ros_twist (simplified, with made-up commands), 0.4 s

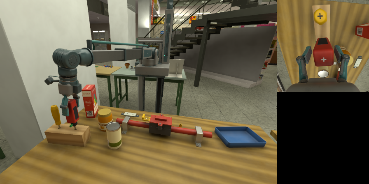R 1044 -184 184, 2 -12 -99, -99 -12 0, 67. Base. Camera 1471 239 485, -89 -23 -39, -24 97 0

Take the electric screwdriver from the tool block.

twist: {linear: {x: 0.000, y: 0.000, z: 0.006}, angular: {x: 0.15, y: 0.01, z: 0.00}}
gripper: {position: 0.067}
cmd_vel: {linear: {x: 0.000, y: 0.000}, angular: {z: 0.000}}
